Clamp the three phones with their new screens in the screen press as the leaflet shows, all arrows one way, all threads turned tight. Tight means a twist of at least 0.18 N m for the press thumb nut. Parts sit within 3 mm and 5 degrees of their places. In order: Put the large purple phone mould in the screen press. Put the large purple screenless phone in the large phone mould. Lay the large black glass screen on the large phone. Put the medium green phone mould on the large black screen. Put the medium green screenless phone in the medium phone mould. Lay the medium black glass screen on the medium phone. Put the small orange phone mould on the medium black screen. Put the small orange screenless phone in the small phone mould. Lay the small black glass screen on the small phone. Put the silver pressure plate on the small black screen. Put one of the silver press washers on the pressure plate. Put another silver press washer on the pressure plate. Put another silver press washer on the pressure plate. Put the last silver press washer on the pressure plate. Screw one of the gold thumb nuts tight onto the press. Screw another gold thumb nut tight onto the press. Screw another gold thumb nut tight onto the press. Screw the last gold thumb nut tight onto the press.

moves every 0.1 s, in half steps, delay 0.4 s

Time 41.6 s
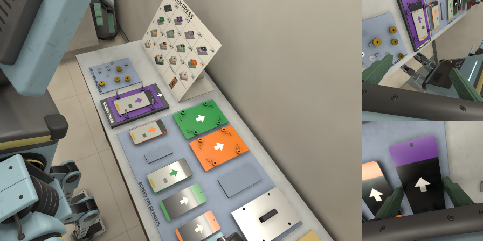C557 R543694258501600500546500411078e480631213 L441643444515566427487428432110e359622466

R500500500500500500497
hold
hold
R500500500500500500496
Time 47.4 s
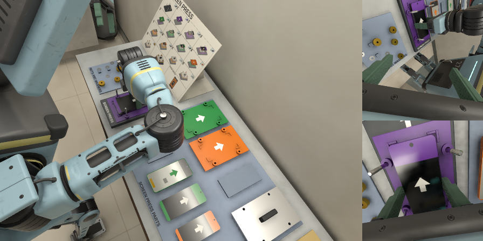C557 R471689397500600500546500411072e500625327 L441643444516566427487428432110e359622466

hold
R500500500500500500512
hold
hold
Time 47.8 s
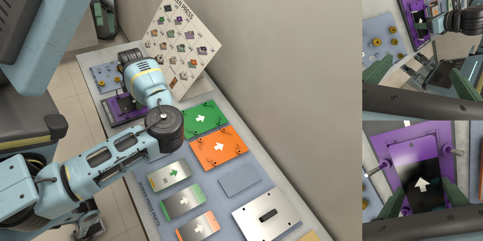C557 R471690397500600500546500411072e501625327 L441643444515566427487428432110e359622466

hold
R500494500
R500482500
R502464499
R506446498500502500500
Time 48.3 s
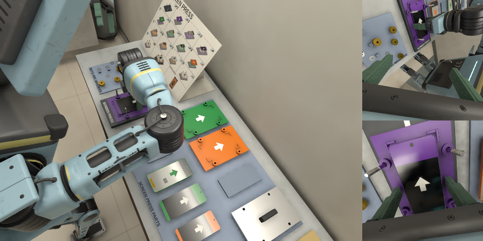C557 R471690397500600500546500411084e501625327 L441643444516566427487428432110e359622466

R515442492500508500500
R526450485500514500500
R543466476500520500497
R557482468500528500500
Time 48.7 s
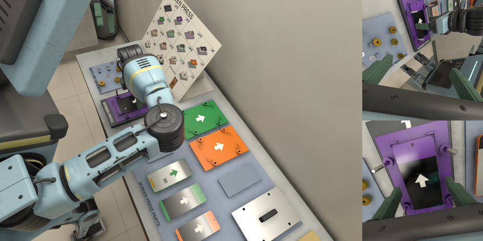C557 R471683397500600500546500411084e501622326 L441643444515566427487428432110e359622466

R569498463500534500500
R576506460498536501497
R579508457498538501500
R579508457500538500497
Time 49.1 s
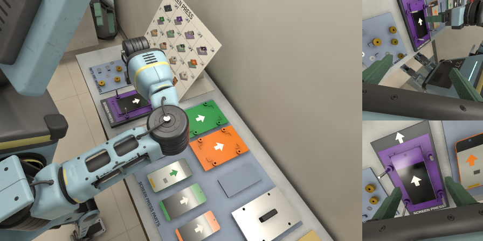C557 R478675393501600501535500406081e503618322 L441643444516566427487428432110e359622466

R579508457500538500500e518498447
R579508457500540500497
R578506458500540500500
R576508457499538498497
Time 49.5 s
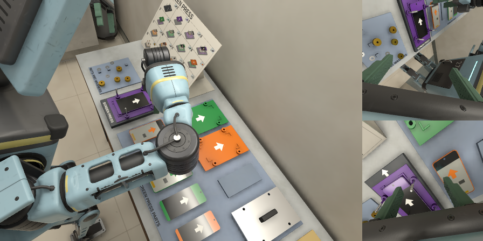C557 R497676383500600500504500400075e510619307 L441643444516566427487428432110e359622466

R576510457499538498500
R576510460500536500497
R570512462500534500500
R557518468500528500497
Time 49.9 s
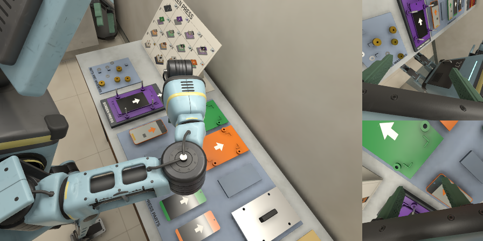C557 R512678375500600500478500402069e512619299 L441643444516566427487428432110e359623466

R541518477500520500500
R528514486500512500497
R515508492499508498500
R506502498499504498497
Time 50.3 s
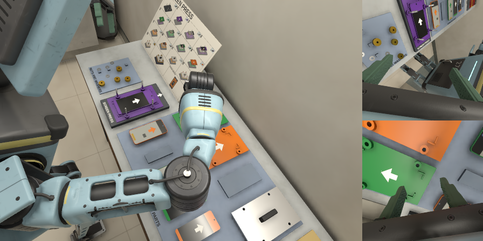C557 R527680366500600500454500411063e513621291 L441643444516566427487428432110e359623466

hold
R500500500500500500497
hold
R500500500500500500497
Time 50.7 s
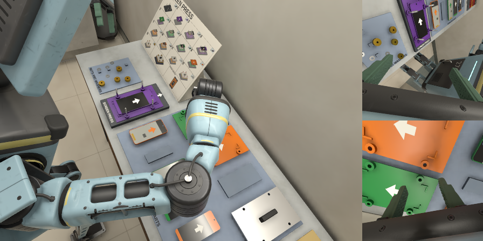C557 R532683363500600500446500416057e514623289 L441643444516566427487428432110e359623466

hold
R500500500500500500497
hold
R500500500500500500497
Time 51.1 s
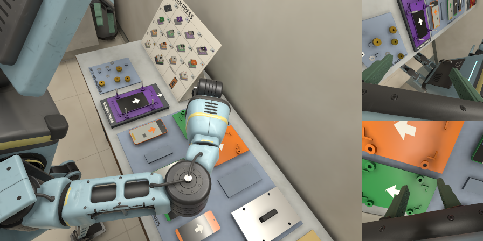C557 R532683363500600500446500416051e514623289 L441643444515566427487428432110e359623466

hold
R500500500500500500497
hold
R500500500500500500497
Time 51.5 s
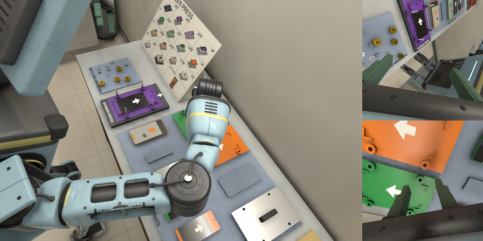C557 R532683363500600500446500416045e514623289 L441643444515566427487428432110e359623466

hold
R500500500500500500497
hold
R500500500500500500497
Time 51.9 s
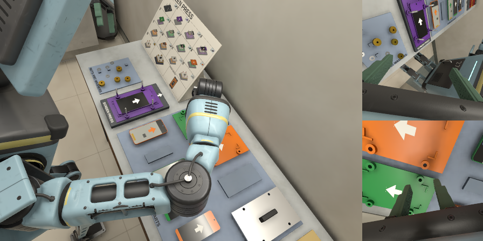C557 R532683363500600500446500416039e514623289 L441643444515566427487428432110e359623466

hold
R500500500500500500497
hold
R500504500500500500497
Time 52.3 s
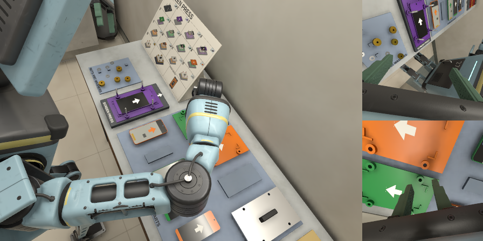C557 R532683363500600500446500416033e514623289 L441643444515566427487428432110e359623466

R500510503
R502522506
R504534507
R502538506
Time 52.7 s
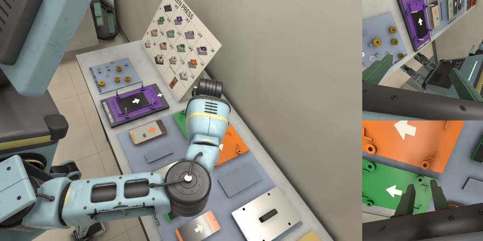C557 R532683363500600500446500416027e514623289 L441643444515566427487428432110e359623466

R500534503
R500522503502498499500
R500512500
R500506500
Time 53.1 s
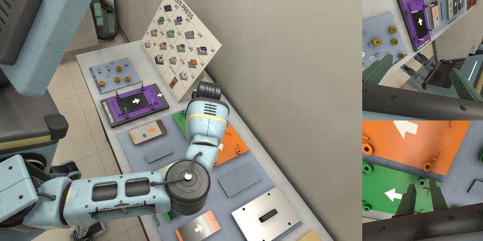C557 R533688364500600500446500416027e514625290 L441643444515566427487428432110e359623466

hold
hold
R500500500500500500473
hold
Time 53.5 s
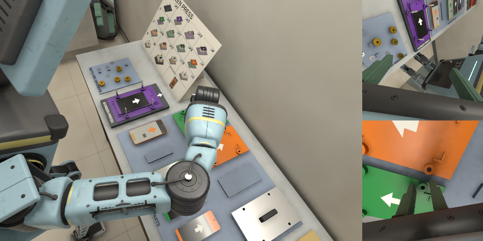C557 R533693364500600500446500416027e514628290 L441643444516566427487428432110e359623466

hold
hold
hold
hold
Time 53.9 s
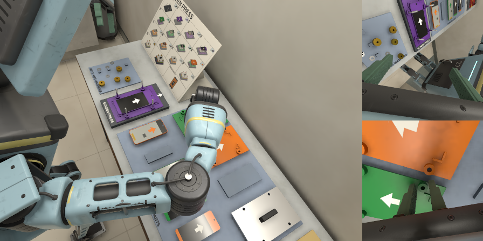C557 R533693364500600500447500415018e514628290 L441643444516566427487428432110e359623466

R496490498
R490480495
R476466491e501478486
R461458486e500470476
R442458479
R425464473
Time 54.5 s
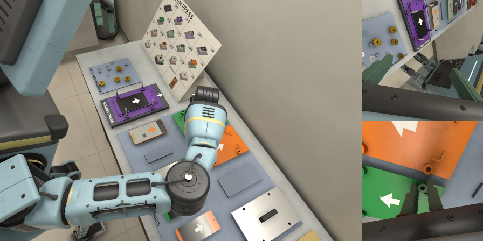C557 R532692364500600500447500415018e514628290 L441643444515566427488428432110e359623466

R410472467
R404474467
R404478473
R406478481e499482496
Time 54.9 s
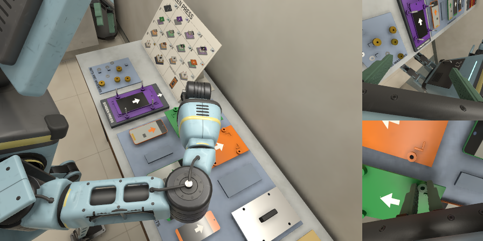C557 R522684361501600500447500415018e514622286 L441643444516566427487428432110e359623466

R409478497e496478514
R413478513e497476532
R417480530
R422478545
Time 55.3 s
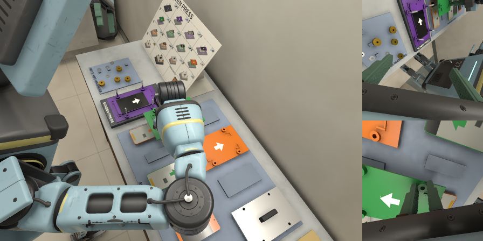C557 R502678355501600500446501416018e514619279 L441643444515566427487428432110e359623466

R425478558
R432478568
R440486568
R451494562
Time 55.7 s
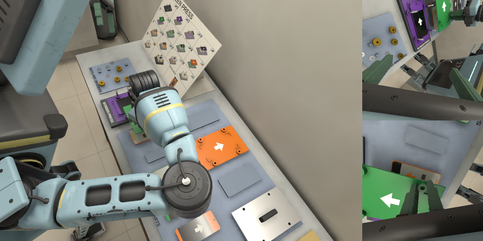C557 R484674359501600500446500416018e513614286 L441643444516566427487428432110e359622466

R462506547
R472516532e485498537
R485518519e493504519
R494514508e498504507
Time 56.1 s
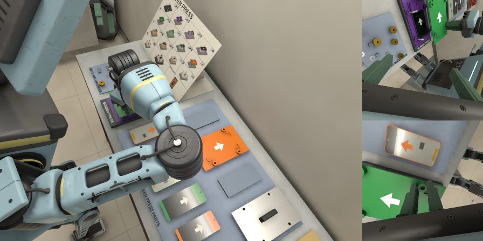C557 R470670373500600500447500415018e509611304 L441643444515566427487428432110e359622466

R498508501e500504503
hold
hold
hold
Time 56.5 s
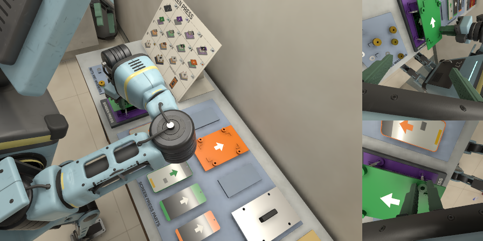C557 R465673379500600500446500416018e505612314 L441643444515566427488428432110e359622466

R500502500
R500504500503502500500
R500510500
R501514502
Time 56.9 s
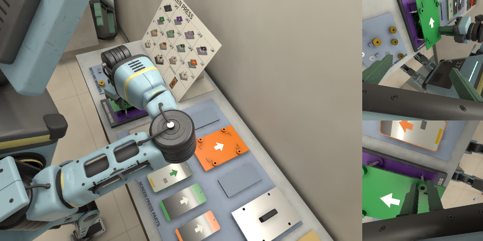C557 R465674379500600500447500416018e505612314 L441643444515566427487428432110e359622466

R501514502500500500500
R500514500
R500518500
R500522500
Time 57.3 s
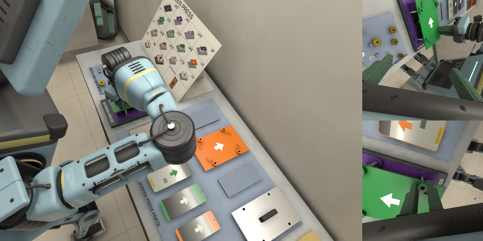C557 R465676379500600501446501416018e506613314 L441643444515566427487428432110e359622466

R500518500
R500512500
R500506500
hold
